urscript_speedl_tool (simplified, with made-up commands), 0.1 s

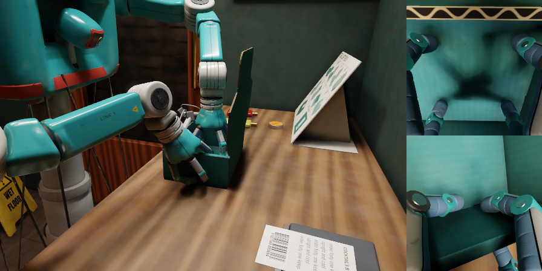R -2 313 572, 48 86 19, 40 -2 -92, 25, tips 0 -23 120, 18 0 120, 0 15 119, -18 0 118. L 25 325 735, 1 100 -1, -49 1 87, 96, tips 0 54 123, 54 0 123, 0 -55 123, -55 0 123. Base. Camera 340, 0 35 94, 100 -1 0

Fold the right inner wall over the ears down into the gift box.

right: speedl(in_tool([-0.006, 0.000, 0.014, 0.00, 0.00, 0.00]), a=5)
right: rq_move(201)
right: set_thumb([0.000, 0.000, 0.000])
right: set_index([0.011, 0.000, -0.001])
right: set_middle([0.000, 0.006, 0.010])
right: set_ring([0.000, 0.000, 0.000])
left: speedl(in_tool([0.000, 0.000, 0.000, 0.00, 0.00, 0.00]), a=5)
left: rq_move(60)
left: set_thumb([0.000, 0.000, 0.000])
left: set_index([0.000, 0.000, 0.000])
left: set_middle([0.000, 0.000, 0.000])
left: set_ring([0.000, 0.000, 0.000])
set_base([0.000, 0.000, 0.00])
